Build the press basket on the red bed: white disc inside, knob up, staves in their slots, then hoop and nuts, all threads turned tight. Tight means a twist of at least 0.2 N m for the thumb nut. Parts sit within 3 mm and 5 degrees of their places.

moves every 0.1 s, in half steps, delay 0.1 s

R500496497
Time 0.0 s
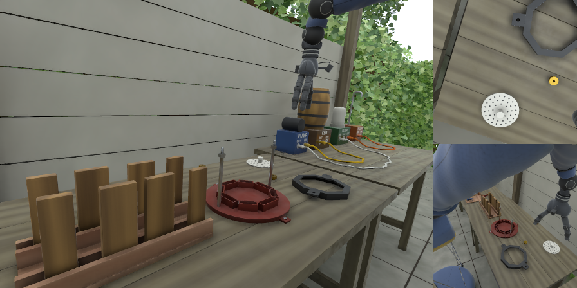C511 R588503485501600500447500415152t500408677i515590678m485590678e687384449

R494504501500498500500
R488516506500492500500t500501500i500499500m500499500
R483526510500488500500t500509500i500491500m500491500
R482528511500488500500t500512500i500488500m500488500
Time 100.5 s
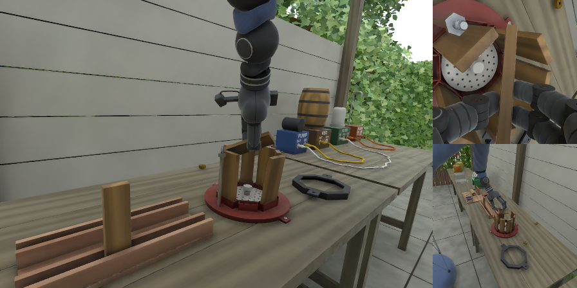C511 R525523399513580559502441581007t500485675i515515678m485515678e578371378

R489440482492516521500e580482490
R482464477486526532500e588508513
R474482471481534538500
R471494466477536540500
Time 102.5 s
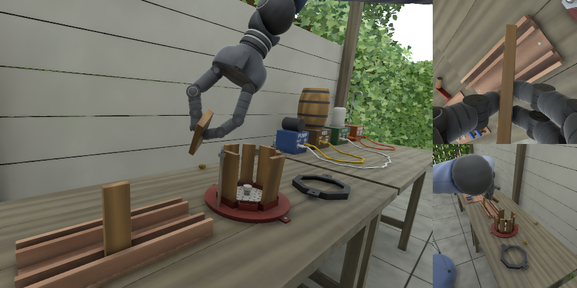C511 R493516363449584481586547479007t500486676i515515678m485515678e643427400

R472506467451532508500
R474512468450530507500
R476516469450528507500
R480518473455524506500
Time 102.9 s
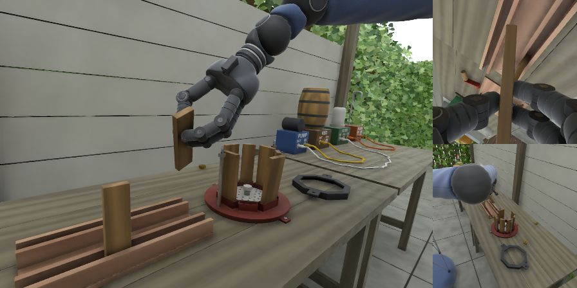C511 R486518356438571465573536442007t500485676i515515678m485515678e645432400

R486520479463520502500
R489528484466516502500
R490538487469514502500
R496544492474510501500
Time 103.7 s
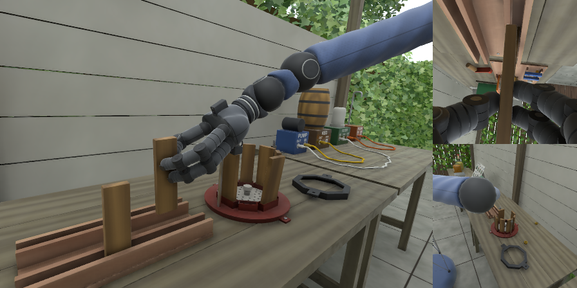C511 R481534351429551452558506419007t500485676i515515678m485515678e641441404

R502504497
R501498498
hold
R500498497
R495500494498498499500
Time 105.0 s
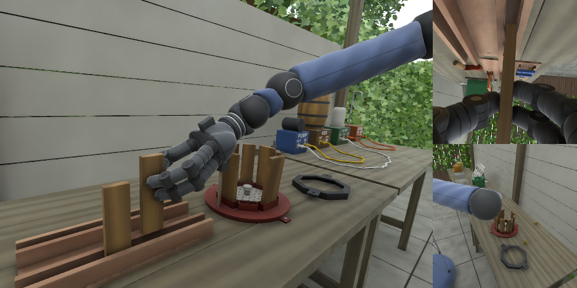C511 R475540346433548443565502424007t500485676i515515678m485515678e634453407

R500522497
R501522498t500524488i500477489m500477489
R501520498
R502518497
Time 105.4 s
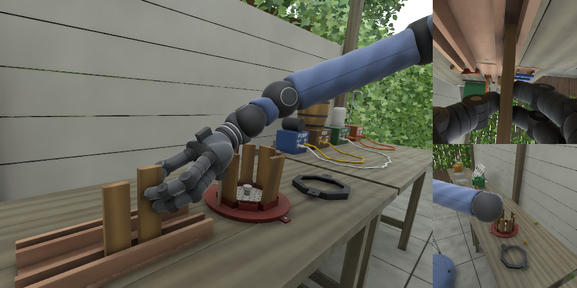C511 R475546346433548443566502425007t500485676i515515678m485515678e633456408

R502514497
R501506498
R501500498
hold
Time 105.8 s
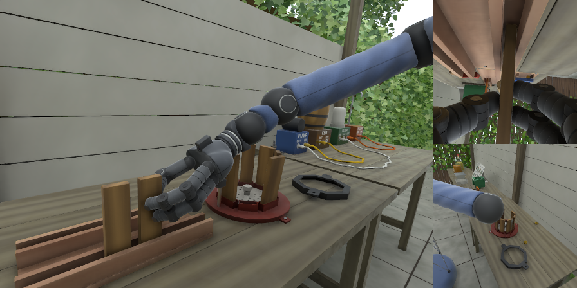C511 R475549346433548443566502425007t500485676i515515678m485515678e632457408

hold
Rt500518492i500482492m500483492
Rt500506498i500494498m500494498
Rt500499500i500501500m500501500
Rt500498500i500502500m500502500
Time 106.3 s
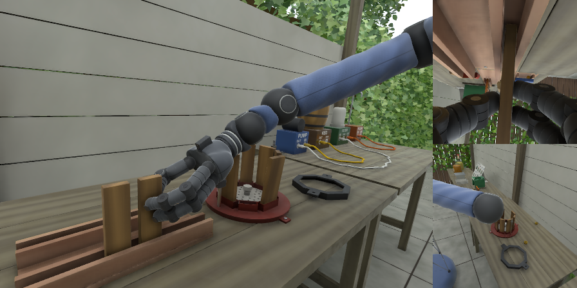C511 R475549346433548443566502425009t500484676i515516678m485515678e632457408

Rt500497500i500503500m500503500
Rt500497500i500504500m500504500
Rt500494500i500505500m500505500
hold
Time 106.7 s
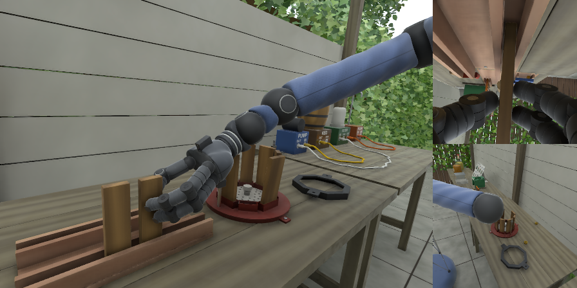C511 R475549346433548443566502425017t500480676i515520678m485519678e632457408

hold
hold
Rm500501500
hold
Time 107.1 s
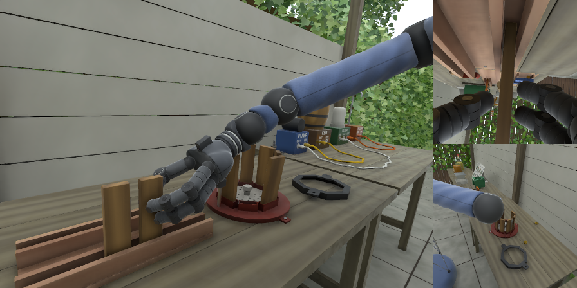C511 R475549346433548443566502425024t500476676i515523678m485522678e632457408

hold
hold
R500494497
R498482496507500490500
R498470493517500480500
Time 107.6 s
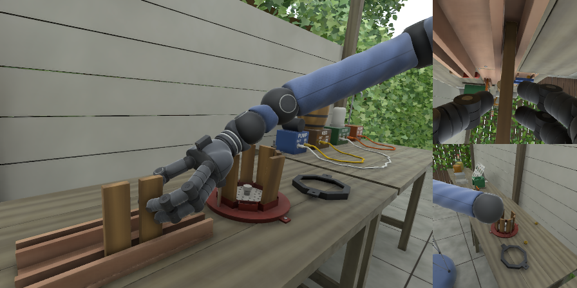C511 R475548346434551444566502425024t500476676i515523678m485523678e632457408

R499466492523500472500
R496466495524502468500
R495466494525502466500
R495468494527500468500
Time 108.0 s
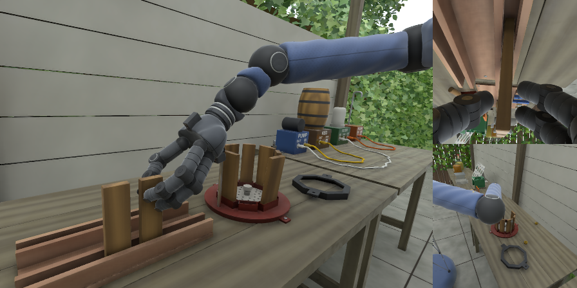C511 R475541345447572455565501424024t500476676i515523678m485523678e625464410

R495470494527500468500
R495470494524500468500
R496472495520500473500
R499480494516500482500e416526502
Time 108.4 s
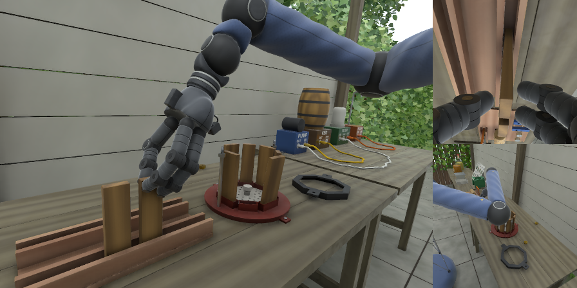C511 R474536346464588469565500424024t500476676i515523678m485523678e602480412

R499488494511500488500e449506502
R501492496507500490500e464502501
R499492494506500492500e467496500
R498492493506500492500e475474504
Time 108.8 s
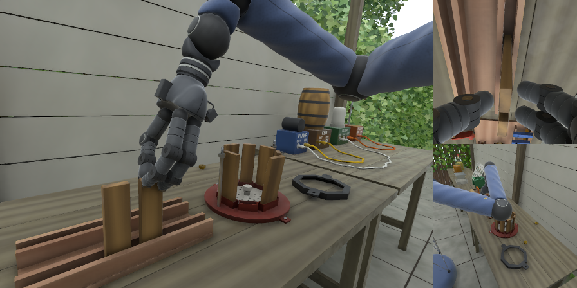C511 R474534345470592475565500424024t500476676i515523678m485523678e593480412

R499492494505500494500e480466503
R501490498505500494500e488462503
R501492496505500494500e488460503
R499492494505500494500e483460502
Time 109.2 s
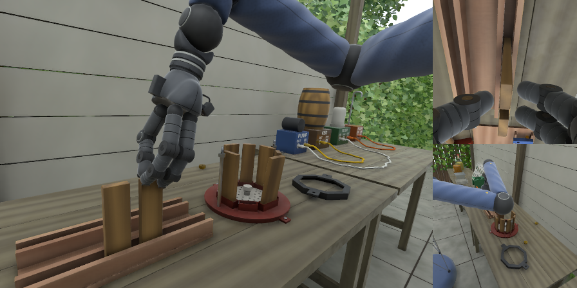C511 R474533345475594478565500424024t500476676i515523678m485523678e588472413

R501490496505500494500e486458502
R502490497505500494500e486458502
R501490496508500493500e480460500
R498492496508500493500e478458499
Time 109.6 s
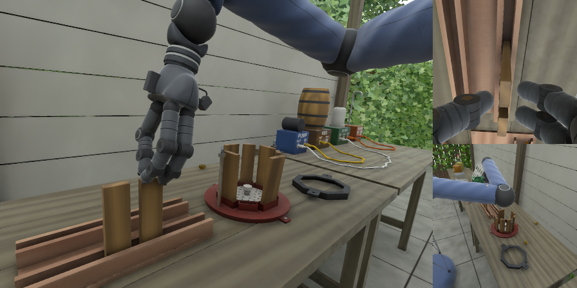C511 R474531345479596482565500424024t500476676i515523678m485523678e583463413

R500492497506502492500e480456497
R501490496505500494500e484456495
R501490496505500494500e482458494
R500488497506500492500e478462496
